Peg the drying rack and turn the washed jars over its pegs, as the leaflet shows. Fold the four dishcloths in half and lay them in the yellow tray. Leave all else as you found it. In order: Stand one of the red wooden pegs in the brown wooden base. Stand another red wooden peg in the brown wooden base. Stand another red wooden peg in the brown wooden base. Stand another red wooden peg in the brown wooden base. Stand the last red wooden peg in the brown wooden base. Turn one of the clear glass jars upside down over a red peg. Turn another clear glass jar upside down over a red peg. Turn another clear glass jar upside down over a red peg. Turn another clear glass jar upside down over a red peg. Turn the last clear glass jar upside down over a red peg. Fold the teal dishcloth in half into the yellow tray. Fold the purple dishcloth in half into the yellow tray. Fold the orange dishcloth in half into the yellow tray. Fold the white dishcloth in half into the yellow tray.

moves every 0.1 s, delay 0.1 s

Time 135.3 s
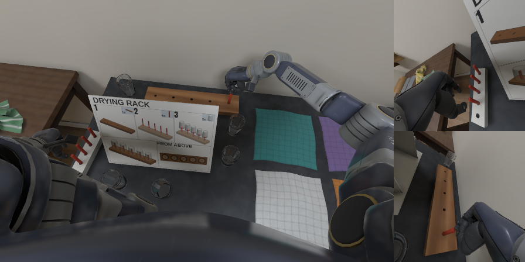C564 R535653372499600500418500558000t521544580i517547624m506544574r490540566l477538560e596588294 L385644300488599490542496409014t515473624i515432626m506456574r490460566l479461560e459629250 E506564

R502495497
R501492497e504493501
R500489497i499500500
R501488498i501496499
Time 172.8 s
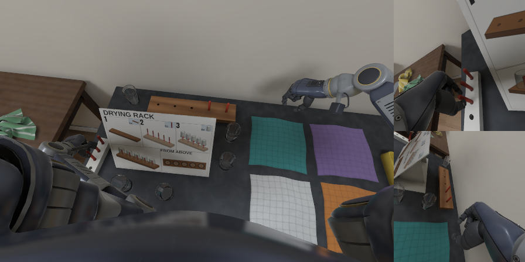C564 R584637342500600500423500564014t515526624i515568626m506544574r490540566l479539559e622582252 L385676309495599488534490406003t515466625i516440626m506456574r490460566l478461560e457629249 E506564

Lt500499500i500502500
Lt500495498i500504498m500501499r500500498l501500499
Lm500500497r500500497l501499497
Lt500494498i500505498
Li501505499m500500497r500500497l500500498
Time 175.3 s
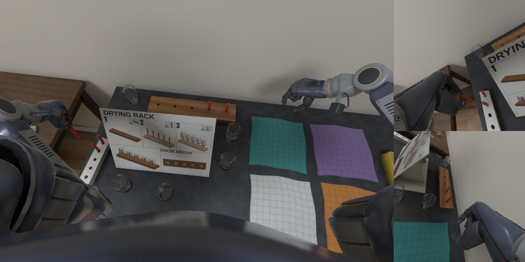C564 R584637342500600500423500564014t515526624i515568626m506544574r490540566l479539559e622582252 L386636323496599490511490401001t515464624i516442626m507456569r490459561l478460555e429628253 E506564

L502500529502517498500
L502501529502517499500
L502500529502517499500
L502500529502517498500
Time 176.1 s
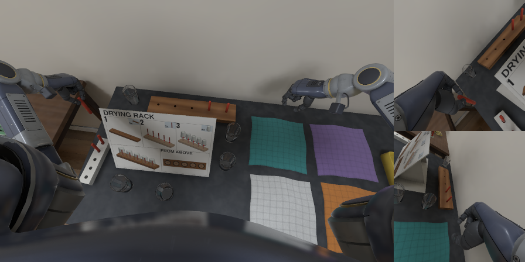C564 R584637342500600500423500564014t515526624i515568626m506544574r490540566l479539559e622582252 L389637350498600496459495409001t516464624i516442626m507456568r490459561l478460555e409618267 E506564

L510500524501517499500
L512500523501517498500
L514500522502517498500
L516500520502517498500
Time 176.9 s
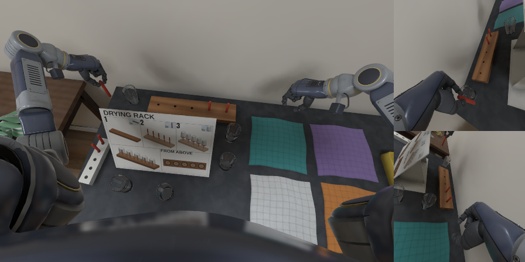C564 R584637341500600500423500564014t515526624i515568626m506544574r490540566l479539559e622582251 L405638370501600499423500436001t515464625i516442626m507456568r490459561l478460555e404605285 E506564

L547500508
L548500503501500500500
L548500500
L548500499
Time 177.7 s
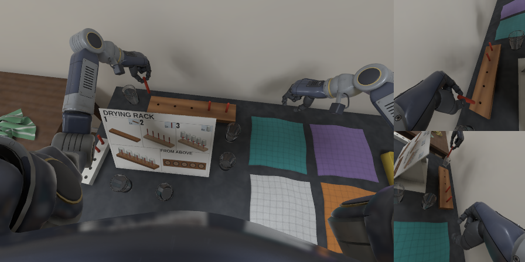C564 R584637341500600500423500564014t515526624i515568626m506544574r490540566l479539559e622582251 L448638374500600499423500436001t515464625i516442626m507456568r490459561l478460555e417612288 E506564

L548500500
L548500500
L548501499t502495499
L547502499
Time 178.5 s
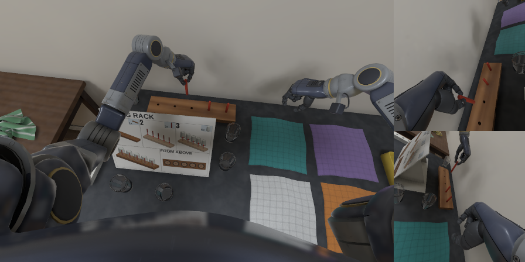C564 R584637341500600500423500564014t515526624i515568626m506544574r490540566l479539559e621582251 L487641375500600499423500436001t516464625i516442626m507456568r490459561l478460555e431613295 E506564

L505518499
L500511498
hold
L499499499
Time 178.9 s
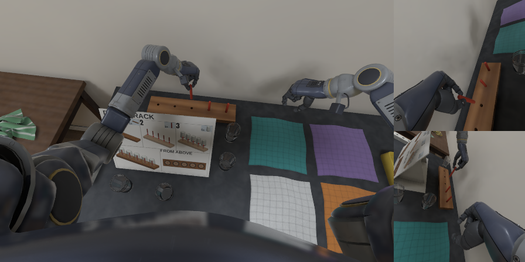C564 R584637341500600500423500564014t515526624i515568626m506544574r490540566l479539559e621582251 L492649375500600499423500436001t516464625i516442626m507456568r490459561l478460555e432614294 E506564

Lt499495498
hold
Le492494505
Le483488509
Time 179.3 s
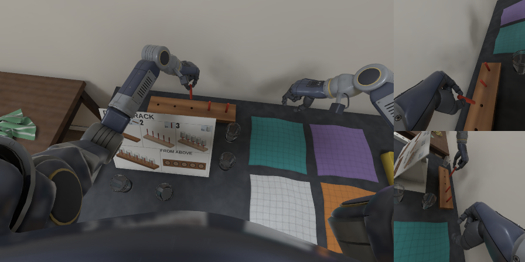C564 R584637341500600500423500564014t515526624i515568626m506544574r490540566l479539559e621582251 L492649375501600499423500436000t515464624i516442626m507456568r490459561l478460555e432614294 E506564

Le481485511
L499499499e481484511
L499499499e482483511
Le483481512
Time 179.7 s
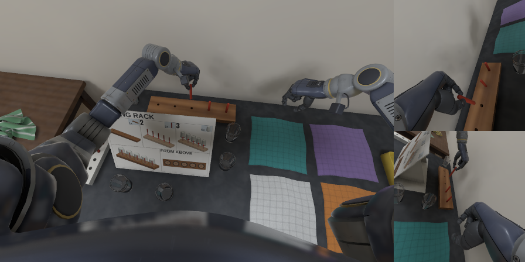C564 R584637341500600500423500564014t515526624i515568626m506544574r490540566l479539559e621582251 L492649375500600499423500436000t515464624i516442626m507456568r490459561l478460555e425608298 E506564

Le484479512
Le486477512
Le487476512
Le490477512
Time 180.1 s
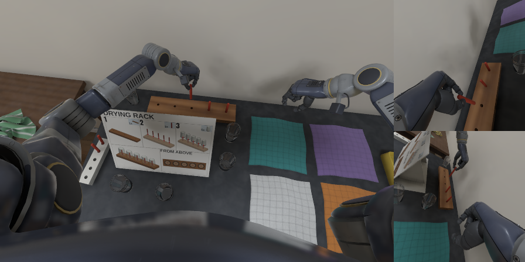C564 R584637341500600500423500564014t515526624i515568626m506544574r490540566l479539559e621582251 L492649375500600499423500436000t515464624i516442626m507456568r490459561l478460555e417600303 E506564

Lt501495499
hold
hold
L499503498500502500500
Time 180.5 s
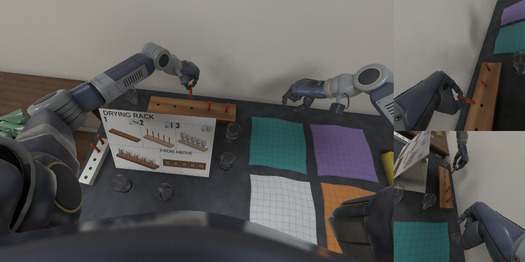C564 R584637341500600500423500564014t515526624i515568626m506544574r490540566l479539559e621582251 L492649375500600499423500436001t515464624i516442626m507456568r490459561l478460555e414594306 E506564

L499507499501505499500
L500511499501509499500
L499515499501511499500
L499518499501513499500e508504502
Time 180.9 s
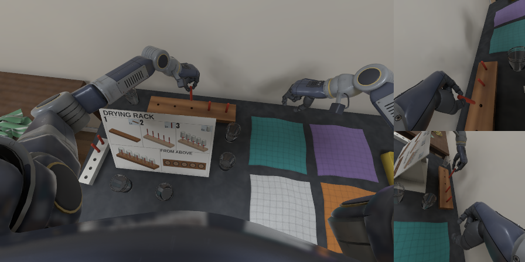C564 R584637341500600500423500564014t515526624i515568626m506544574r490540566l479539559e622582251 L492653375501600500417501444000t515464625i516442626m507456568r490459561l478460555e415595305 E506564

L499519498502514499500
L500519499502515499500
L499519499501515499500
L499518498501514499500
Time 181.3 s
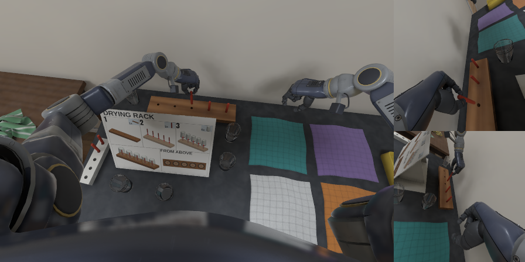C564 R584637341500600500423500564014t515526624i515568626m506544574r490540566l479539559e622582251 L492662375503600502407503464000t515464625i516442626m507456568r490459561l478460555e419598306 E506564

L499516498502512499500
L500512499502509500500
L499508499501506500500
L499503499500503500500
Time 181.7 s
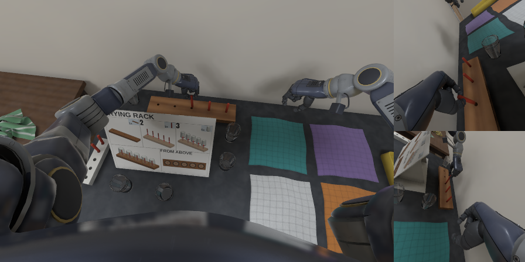C564 R584637341500600500423500564014t515526624i515568626m506544574r490540566l479539559e621582251 L492669375504600503402505479001t515464625i516442626m507456568r490459561l478460555e425600307 E506564

L499501498500501500500
hold
hold
hold
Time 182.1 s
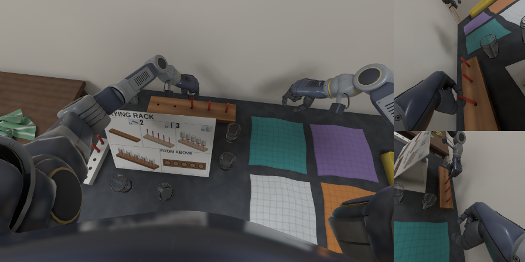C564 R584637341500600500423500564014t515526624i515568626m506544574r490540566l479539559e621582251 L492669375504600503402505481001t515464625i516442626m507456568r490459561l478460555e426600307 E506564

hold
L497499499
L496499498
L497500498
L498502498
L499503499
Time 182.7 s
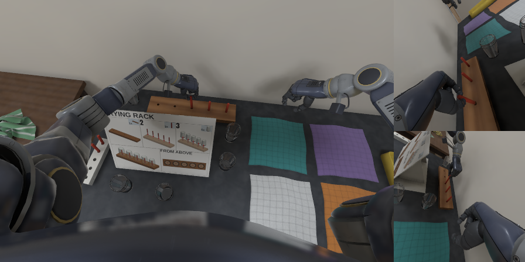C564 R584637341500600500423500564014t515526624i515568626m506544574r490540566l479539559e621582251 L491670375504600503402505481001t515464625i516442626m507456568r490459561l478460555e425600306 E506564

L499503499
L499503499
L499504499
L499505499
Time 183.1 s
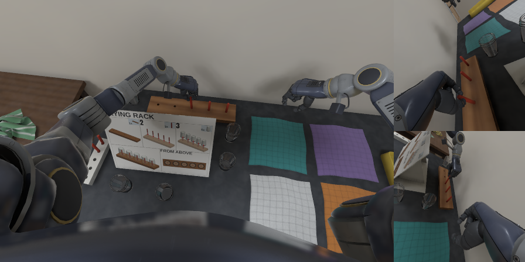C564 R584637341500600500423500564014t515526624i515568626m506544574r490540566l479539559e621582251 L491671375504600503402505481001t515464625i516442626m507456568r490459561l478460555e426601306 E506564

L500506499
L499507499
L499507498
L499505498
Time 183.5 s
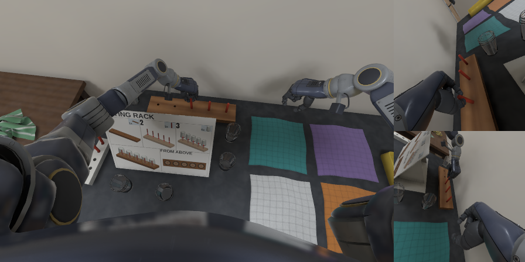C564 R584637341500600500423500564014t515526624i515568626m506544574r490540566l479539559e621582251 L491674375504600503402505481001t515464625i516442626m507456568r490459561l478460555e428602306 E506564

L499503499
L499501499
L499501499
Lt502495499
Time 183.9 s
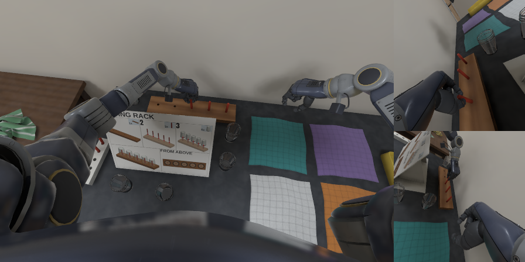C564 R584637341500600500423500564014t515526624i515568626m506544574r490540566l479539559e621582251 L491676375504600503402505481000t515464625i516442626m507456568r490459561l478460555e429602306 E506564

hold
Lt501496499i500504499
Lt499501500i500499500
Lt498503500i500497500
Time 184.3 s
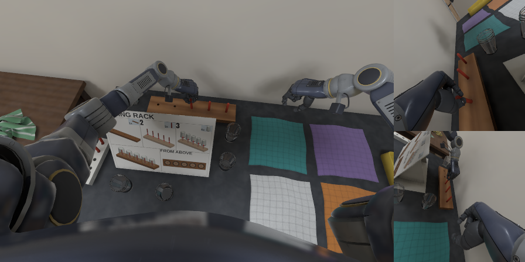C564 R584637341500600500423500564014t515526624i515568626m506544574r490540566l479539559e621582251 L491676375504600503402505481000t517462624i516444625m507456568r490459561l478460555e429602306 E506564

Lt498504500i499496500
L499499499t499505500i499495500
Lt499505500i499495500
Lt500507500i500494500m500500502r500500502l500500502
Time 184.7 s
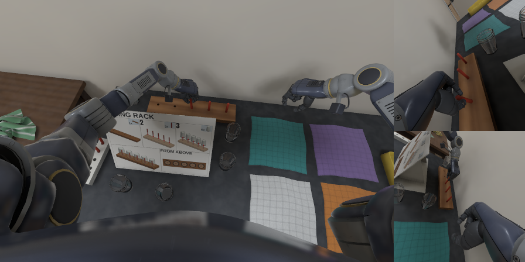C564 R584637341500600500423500564014t515526624i515568626m506544574r490540566l479539559e621582251 L491676375504600503402505481003t515466624i516440625m507456568r490459561l478460555e429602306 E506564

Lt500505500
Lm500500502r500500502
Li499499500m500500502r500500502l500500502
Lm500500502r500500502
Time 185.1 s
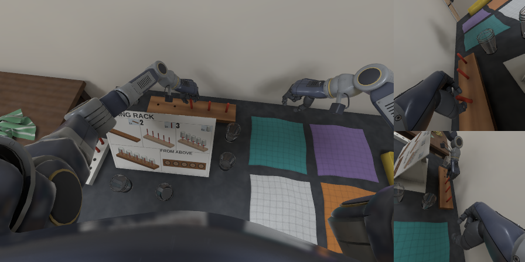C564 R584637341500600500423500564014t515526624i515568626m506544574r490540566l479539559e621582251 L491676375504600503402505481013t515473624i515434625m507456571r490459564l478460558e429602306 E506564

Lm500500502r500500502
Lm499500502l501500501
Lr500501501
Lm500500502
L499498499
L499491499
L499481499e491492503
L499471498e486489504
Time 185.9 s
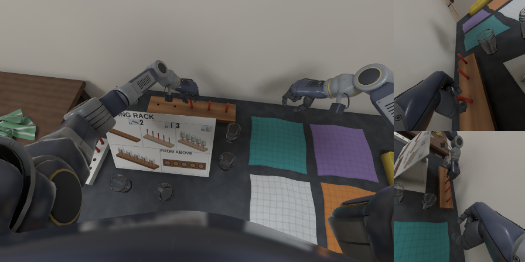C564 R584637341500600500423500564014t515526624i515568626m506544574r490540566l479539559e621582251 L491676375504600503402505481013t515473624i515434625m507456574r490460566l479461559e428602306 E506564

L499463498e485487504
L498456499
L495452499
L485456498
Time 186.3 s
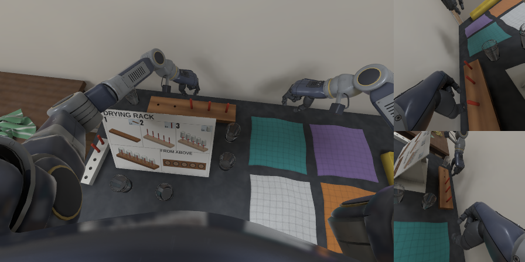C564 R584637341500600500423500564014t515526624i515568626m506544574r490540566l479539559e621582251 L491660375504600503402505481013t515473624i515434625m507456574r490460566l479461559e421597307 E506564

L474463499499498500500
L462475499499495500500e475490492
L454487498499492500500e473495486
L451495498499492501500e476499483
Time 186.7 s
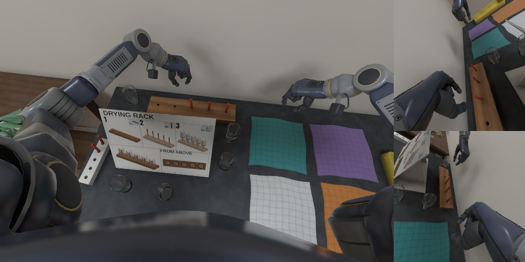C564 R584637341500600500423500564014t515526624i515568626m506544574r490540566l479539559e621582251 L480643375504600503403504477013t515473624i515434625m507456574r490460566l479461559e410592305 E506564

L451498499499493501500e480500483
L451499499499493500500e482499484
L451499499499493500500
L450499499499493501500
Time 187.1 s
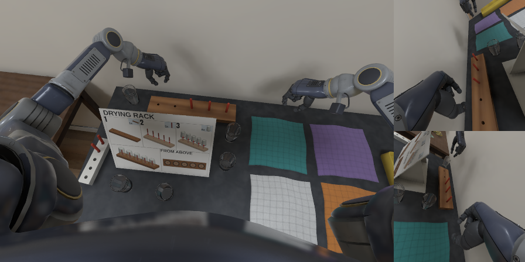C564 R584637341500600500423500564014t515526624i515568626m506544574r490540566l479539559e622582251 L458642374503600502406504465013t515473624i515434625m507456574r490460566l479461559e400591296 E506564

L451498498499493501500
L451498498500493501500e487495488
L451499499500493501500e488494490
L451499499499493501500e491495492
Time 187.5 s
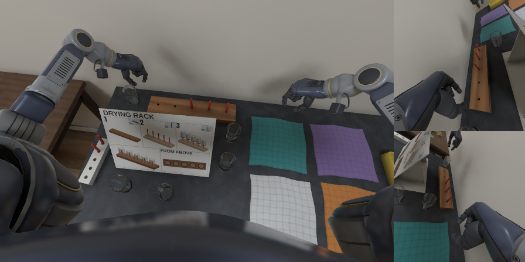C564 R584637341500600500423500564014t515526624i515568626m506544574r490540566l479539559e622582251 L436642374502600502411502455013t515473624i515434625m507456574r490460566l479461559e394591289 E506564

L451499498499493501500e492495493
L452498495499493501500e492495491
L453499491499491501500e491496488
L455500485500489501500e490500481
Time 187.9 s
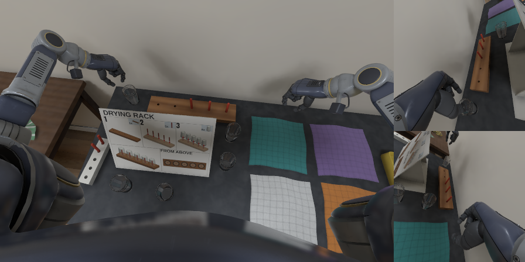C564 R584637341500600500423500564014t515526624i515568626m506544574r490540566l479539559e622582251 L415641373501600500416501446013t515473624i515434625m507456574r490460566l479461559e390589285 E506564

L460501481500488501500e490502476
L470501480499486501500
L479501480499484502500
L485501480499484502500
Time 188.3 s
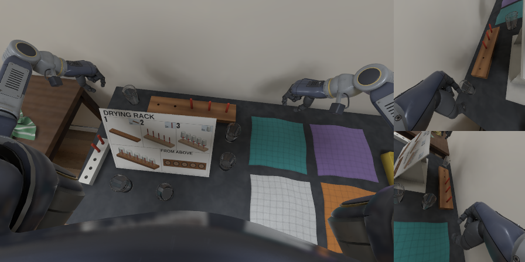C564 R584637341500600500423500564014t515526624i515568626m506544574r490540566l479539559e622582251 L397642366500600500428499431013t515473624i515434625m507456574r490460566l479461559e385590274 E506564

L489501478500484502500
L491501477500483502500e497506468
L492502475499483501500e498505469
L494502474499484501500e501506469
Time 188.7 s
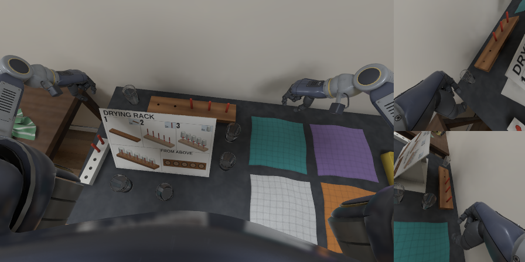C564 R584637341500600500423500564014t515526624i515568626m506544574r490540566l479539559e622582252 L391643356497600499448497415013t515473624i515434625m507456574r490460566l479461559e384593260 E506564

L497502473500484501500e504507469
L499502472500484502500
L499502472499484502500
L500502472499484501500
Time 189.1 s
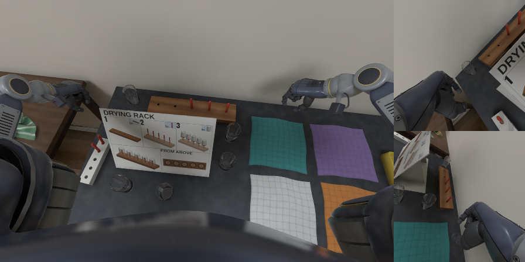C564 R584637342500600500423500564014t515526624i515568626m506544574r490540566l479539559e622582252 L389644345495600497471496404013t515473624i515434625m507456574r490460566l479461559e385596245 E506564

L501501476500485501500e525527479
L501495489502490503500e548552501
L499496493501493502500e567562521
L499506483497492500500e567550522
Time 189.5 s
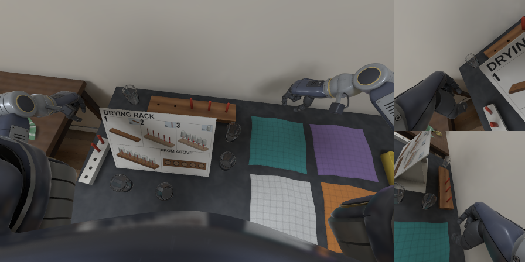C564 R584637342500600500423500564014t515526624i515568626m506544574r490540566l479539559e622582252 L389644336494600497491496400013t515473624i515434625m507456574r490460566l479461559e398610238 E506564

L500509480496493499500e546527511
L500504485498494500500e526512503
L499503486499491501500e525510502
L499505484499487501500e534512504
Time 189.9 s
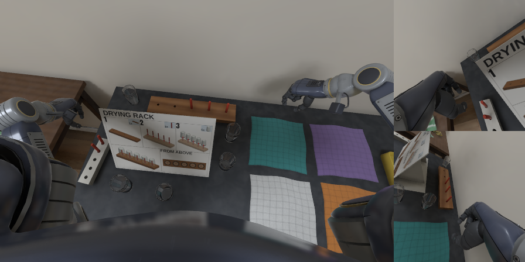C564 R584637342500600500423500564014t515526624i515568626m506544574r490540566l479539559e621582252 L389645330494600495502495400013t515473624i515434625m507456574r490460566l479461559e419624243 E506564

L500509482499486501500e543512507
L500515480499488501500e549511508
L500525483500493501500e547507508
L500533488500498501500e539503507
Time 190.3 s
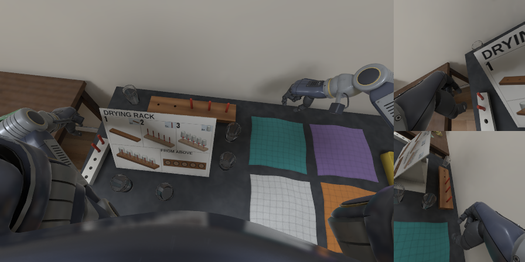C564 R584637342500600500423500564014t515526624i515568626m506544574r490540566l479539559e622582252 L389650322494600493523494403013t515473624i515434625m507456574r490460566l479461559e438629246 E506564

L499532492
L499525496
L499515498
hold
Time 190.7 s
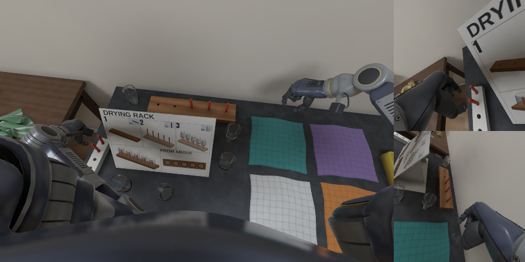C564 R584637342500600500423500564014t515526624i515568626m506544574r490540566l479539559e621582252 L388662319494600492525494403013t515473624i515434625m507456574r490460566l479461559e451630248 E506564

hold
hold
hold
L499502500
L499506500
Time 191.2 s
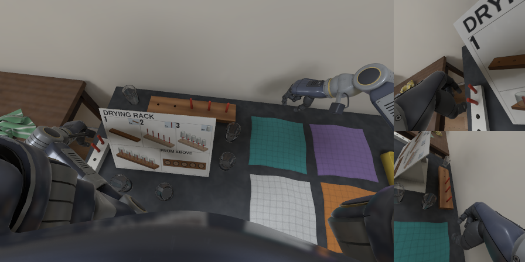C564 R584637342500600500423500564014t515526624i515568626m506544574r490540566l479539559e621582252 L389664319493599492525494403013t515473624i515434625m507456574r490460566l479461559e452630248 E506564

L499509499
L499512499
L498514498
L498515498
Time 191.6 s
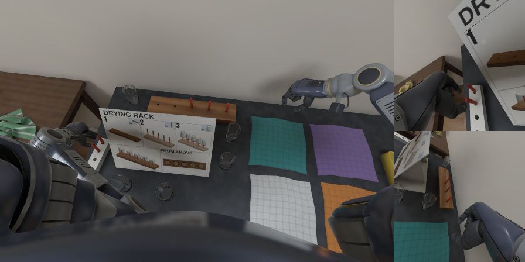C564 R584637342500600500423500564014t515526624i515568626m506544574r490540566l479539559e622582252 L388668319494599492525494403013t515473624i515434625m507456574r490460566l479461559e453630248 E506564

L498514498
L499512498
L499509498
L499507499
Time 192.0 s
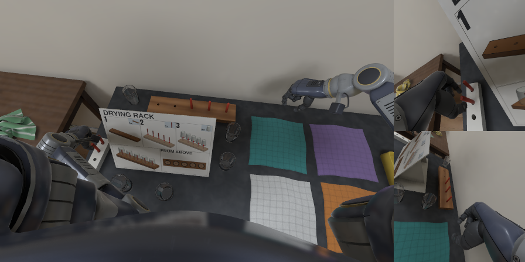C564 R584637342500600500423500564014t515526624i515568626m506544574r490540566l479539559e622582252 L388674318493599492525494403013t515473624i515434625m507456574r490460566l479461559e454630248 E506564

hold
hold
hold
Lt500495500i500503500
hold
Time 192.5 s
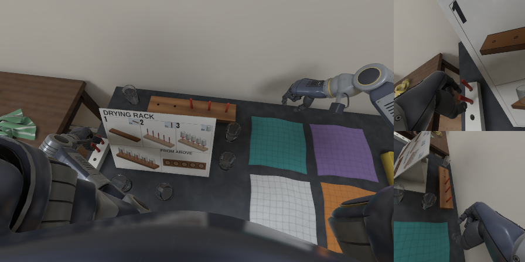C564 R584637342500600500423500564014t515526624i515568626m506544574r490540566l479539559e622582252 L388676318493599492525494403013t515473624i515434625m507456574r490460566l479461559e454630249 E506564

Lt500495500i500504500
Lt500496500i500504500
Lt500496500i500504500
Lt500496500i501504500
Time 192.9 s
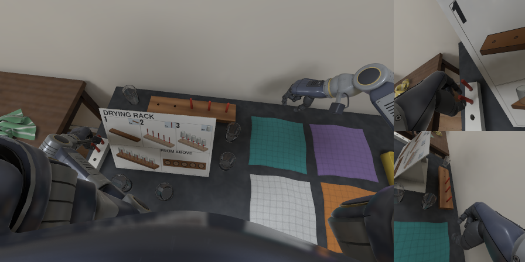C564 R584637342500600500423500564014t515526624i515568626m506544574r490540566l479539559e622582252 L388676318493599492525494403005t515467624i515438625m507456574r490460566l479461559e454630249 E506564

Lt500496500i501504500
Lt500499500i500501500
Lt500496499i500503499m500500498r500500499l500500499
Lm500500497r500500497l500500498
